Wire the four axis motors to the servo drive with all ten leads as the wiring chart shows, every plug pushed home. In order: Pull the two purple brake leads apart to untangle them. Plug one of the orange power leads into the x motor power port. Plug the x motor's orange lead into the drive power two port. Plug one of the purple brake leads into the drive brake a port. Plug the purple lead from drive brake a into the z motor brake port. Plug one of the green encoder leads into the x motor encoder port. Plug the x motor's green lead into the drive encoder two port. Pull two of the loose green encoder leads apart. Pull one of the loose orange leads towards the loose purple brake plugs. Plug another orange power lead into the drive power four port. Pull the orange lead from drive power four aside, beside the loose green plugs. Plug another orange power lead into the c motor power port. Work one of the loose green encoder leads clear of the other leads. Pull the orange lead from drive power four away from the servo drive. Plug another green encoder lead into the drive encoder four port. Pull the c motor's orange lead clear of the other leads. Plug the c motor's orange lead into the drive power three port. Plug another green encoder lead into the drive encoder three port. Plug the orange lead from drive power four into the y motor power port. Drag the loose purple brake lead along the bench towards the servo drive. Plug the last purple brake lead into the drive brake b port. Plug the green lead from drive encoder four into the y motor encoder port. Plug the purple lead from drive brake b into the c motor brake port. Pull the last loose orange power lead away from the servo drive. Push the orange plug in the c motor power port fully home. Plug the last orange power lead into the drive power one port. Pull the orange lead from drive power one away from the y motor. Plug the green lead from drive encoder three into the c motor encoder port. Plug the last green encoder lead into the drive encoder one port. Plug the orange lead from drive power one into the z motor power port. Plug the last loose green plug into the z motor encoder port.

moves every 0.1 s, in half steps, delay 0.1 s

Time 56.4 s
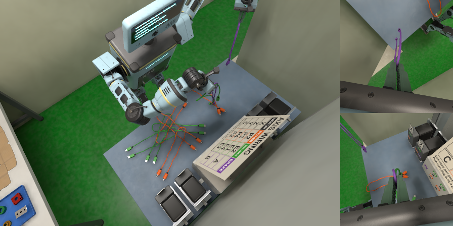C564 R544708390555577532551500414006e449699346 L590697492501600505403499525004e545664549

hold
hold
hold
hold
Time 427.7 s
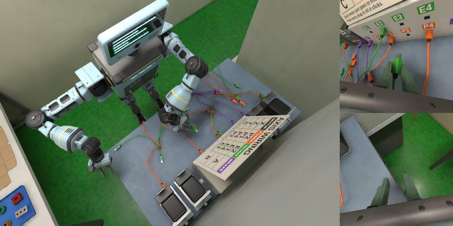C564 R396767285518582446405499468031e317711346 L522769355580558487443567452021e521692409

L544486548512506476500e513480514
L533488533506504485500e512488511
L517494516504502493500e505494505
hold
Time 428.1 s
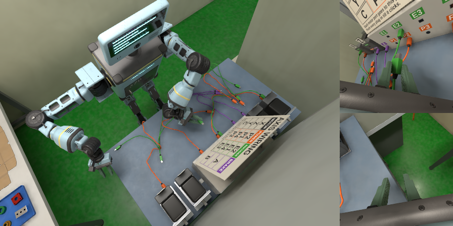C564 R397767285518582446405499468031e317711346 L530766364588546488453579460021e524689411

L498502500
hold
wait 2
B500499500
B500493500
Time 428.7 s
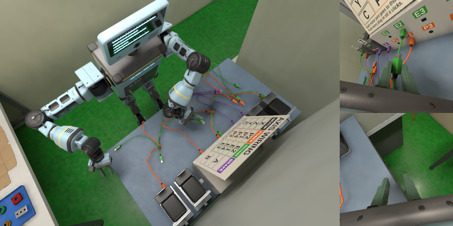C564 R397767285518582446405499468031e317711346 L530766365588546488453579461021e524689411

R500500500 B501486500
B501478501
B501473501
B501469501
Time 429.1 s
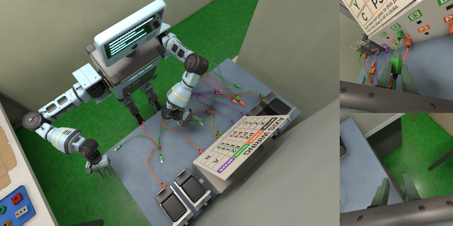C564 R392767280518582446405499468031e311711340 L525766360588546488453579461021e517689406

B501468500
B501469500
B502471500
B502475501
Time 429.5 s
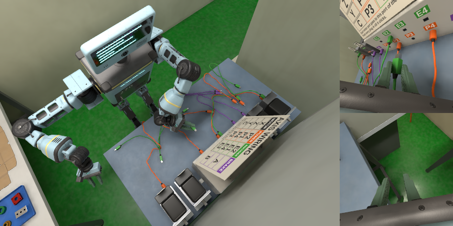C564 R383767272518582446405499468031e303711333 L516766352588546488453579461021e509689399

L502500500 B501481501
B500489500
hold
hold
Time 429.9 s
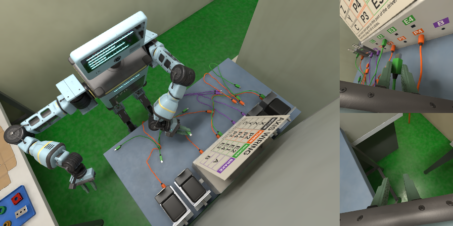C564 R376767265518582446405500467031e296711327 L510766345588546488453579461021e503689393

hold
hold
hold
hold
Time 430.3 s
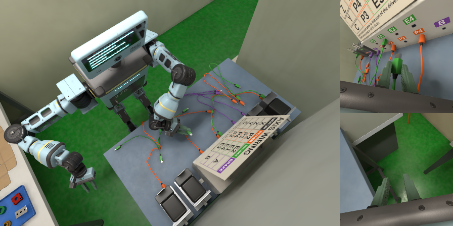C564 R377767266518582446405499468031e297711327 L510766346588546488453579460021e503689393

hold
L502500499
L511504488
L523512473
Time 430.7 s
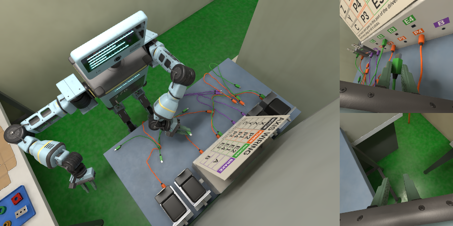C564 R377767266518582446405499468031e297711327 L511766346588546488453579460021e503689393

L540520454
L552528439
L553532437e513560497
L544532447e520570503
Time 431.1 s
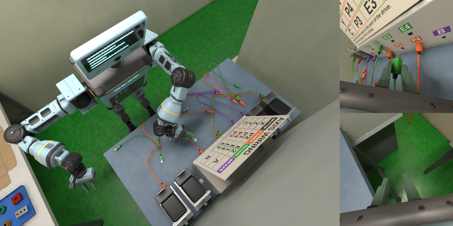C564 R377767266518582446405499468031e297711327 L520770335588546489454579460021e504698391

L531526466
L517516482
L506506491
hold
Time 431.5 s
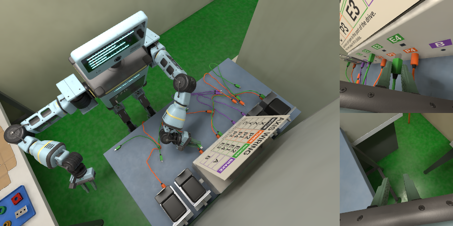C564 R377767266518582446405499467031e297711327 L526775328588546488453579460021e505705391

hold
L500500500
L501500496
L502500492
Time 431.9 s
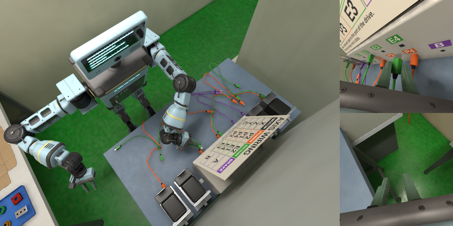C564 R377767266518582446405499468031e297711327 L526775328588546488453579460021e505706391

L504502491
L505502489e502514500
L507500489e504518501
L506500491e503516503
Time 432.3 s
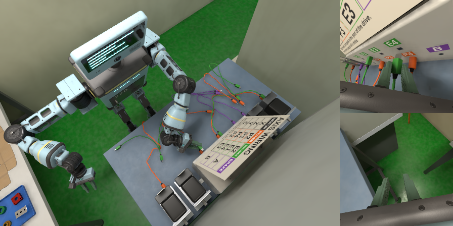C564 R377767266518582446405499468031e297711327 L527776325588546488453579461021e505708391

L506500491
L506500491
L506502491
L506500491
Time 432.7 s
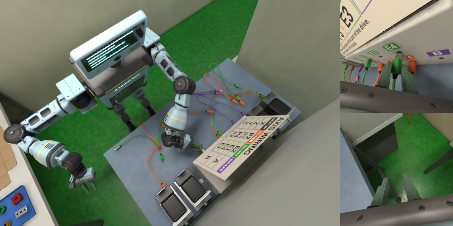C564 R377767266518582446405499468031e297710327 L528776324588546488453579460021e505710391

L506500491
L508498492
L509498490
L511498488499502498500
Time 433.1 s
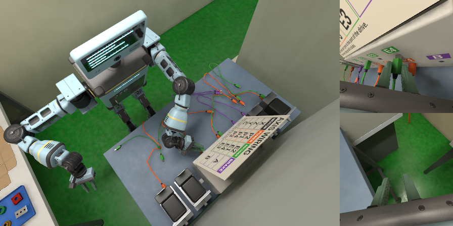C564 R377767266518582446405499467031e297710327 L529776322588547489453579461021e504711391

L511500488
L512498486
L514498485
L516500483496504499500
